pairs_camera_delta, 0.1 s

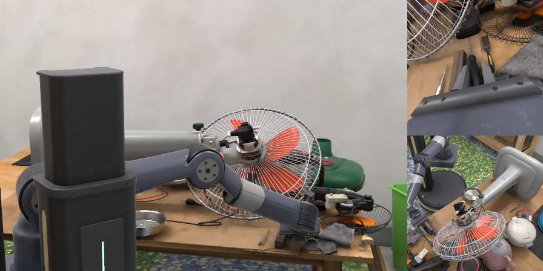R 278 290 1736, 7 34 94, 100 3 -8, 30. Camera 683, 1 -98 -22

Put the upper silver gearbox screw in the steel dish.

position x=+0 y=-17 z=-4
